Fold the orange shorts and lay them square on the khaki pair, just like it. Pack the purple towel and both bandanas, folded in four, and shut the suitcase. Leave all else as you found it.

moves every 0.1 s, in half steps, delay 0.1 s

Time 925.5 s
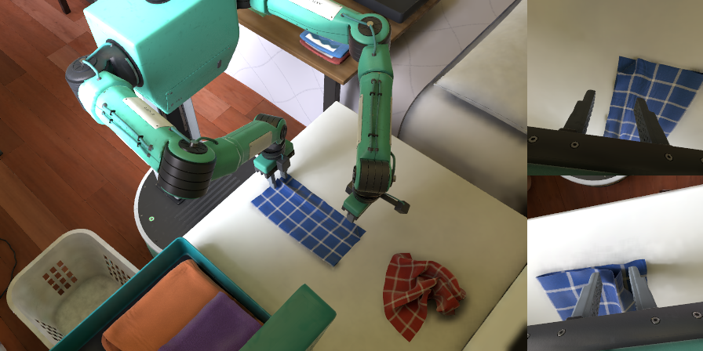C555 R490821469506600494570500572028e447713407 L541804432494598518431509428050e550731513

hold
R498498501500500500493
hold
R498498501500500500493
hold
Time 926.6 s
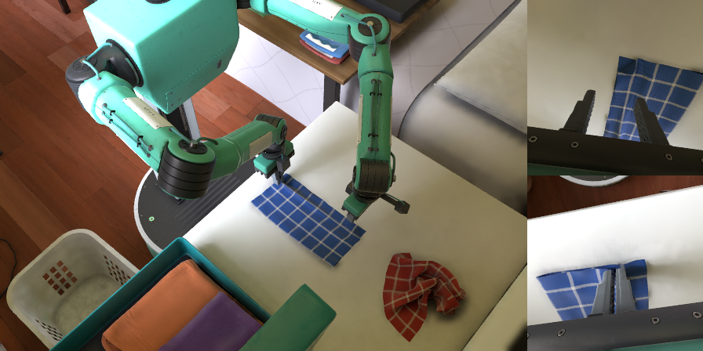C555 R489821469506600494570500572004e447713407 L541804432494598518431509428050e550731513

hold
hold
hold
R504490507506500492500e489496493
R509480514512498487500
R511474517517498483500
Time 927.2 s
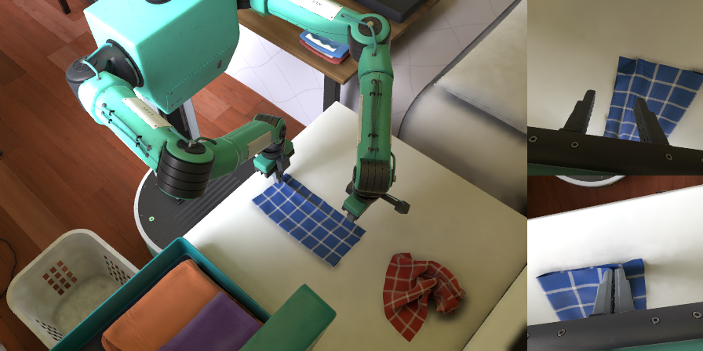C555 R490820470509600497570496572002e446712407 L541804432494598518431509428050e550731513

R510476515517498483500
R505486512
hold
hold
L500498503
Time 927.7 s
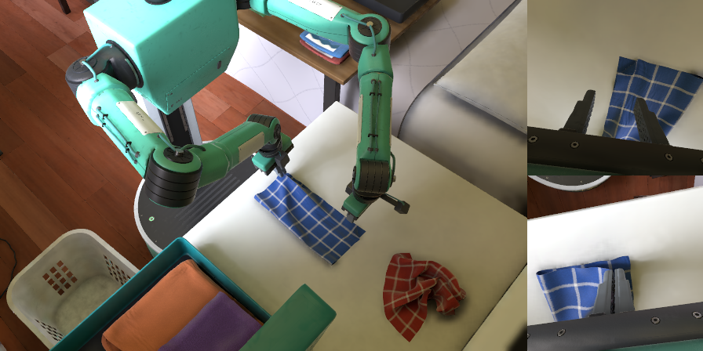C555 R492816472518598506568483572002e441713403 L541804432494598518431509428050e550732513

R498498501502500499500
hold
hold
R502498506500500500519
R506496510500498500540
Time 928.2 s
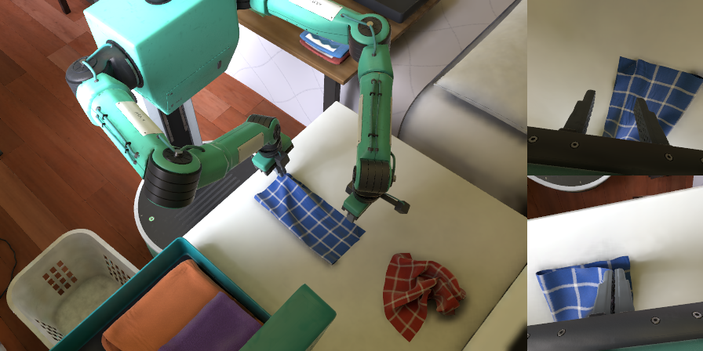C555 R492816472518598506568483572002e440713402 L541804432494598518431509428050e550732514

R510494512
R509492511500500500513
R505476509497500503500
R501456504494500505500
R500446503491502508500
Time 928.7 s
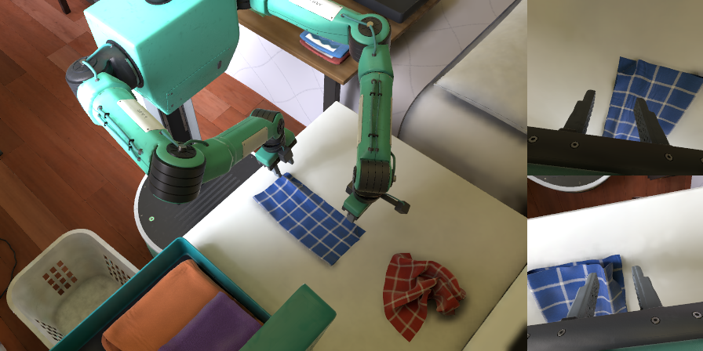C555 R494812475517598505567484572042e442711404 L541804432494598518431509428050e550732514

R500450503491502508500
R500468503
hold
hold
hold
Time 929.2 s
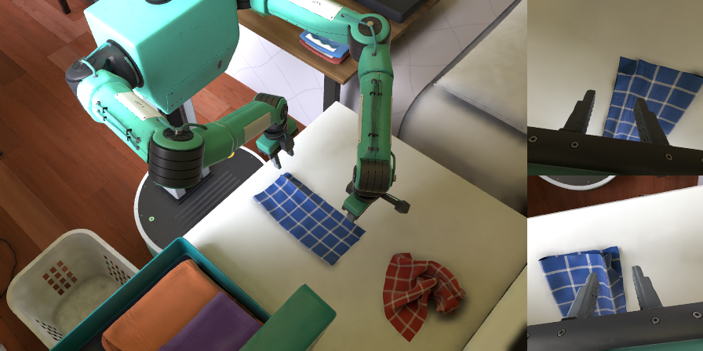C555 R494804475513599501568491572042e443704407 L541804432494598518431509428050e550732514

hold
R498498501
R500498500
Re501496502
R500498500
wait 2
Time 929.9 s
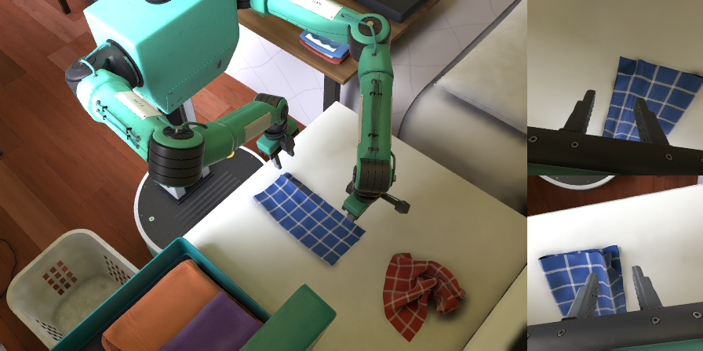C555 R495804475513599501568491572042e443703407 L541804432494598518431509428050e550731513

hold
R484496487504512505500 L496492517498488501500
R468492472506526508500 L493486532497474503497
R462490464508532509500 L494482542497468503500
R463490466508532509500 L491482542497468503500
R463492466508532509500 L492482540497468503500
